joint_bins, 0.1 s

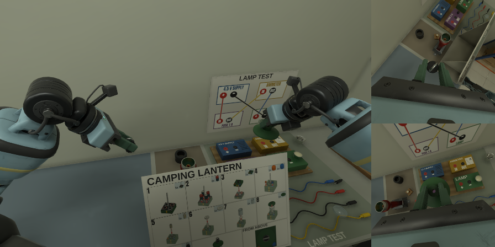R joints 91 23 -63 79 -121 74 22, 662 -92 293, 54 28 -79, 46 -89 1, 27. L joints 46 53 -7 131 -105 97 10, 425 285 305, 46 -35 -82, -61 -79 0, 28. Torso joints 489. Base. Camera 134 27 629, 77 25 -58, 31 -95 0

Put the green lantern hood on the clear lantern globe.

129 122 126 134 127 131 133 39 128 128 128 128 128 128 128 44 128 128 128 128
